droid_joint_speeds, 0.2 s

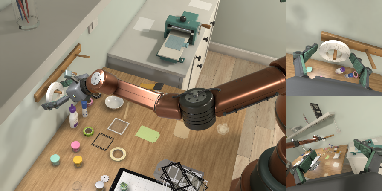R joints 12 26 9 118 -82 70 -38, 466 -115 483, 34 94 -7, 93 -35 -13, 138. L joints -3 80 -13 67 41 -26 -123, 488 970 281, 58 57 -58, 71 -71 1, 122. Torso joints 506. Camera -513 1108 1260, 63 -34 -70, -42 -91 6

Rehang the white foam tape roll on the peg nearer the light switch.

[0.00, 0.00, 0.00, 0.00, 0.00, 0.00, 0.00, 0.00, 0.04, 0.03, -0.06, 0.00, 0.09, -0.03, -0.05, 0.34, 0.000]
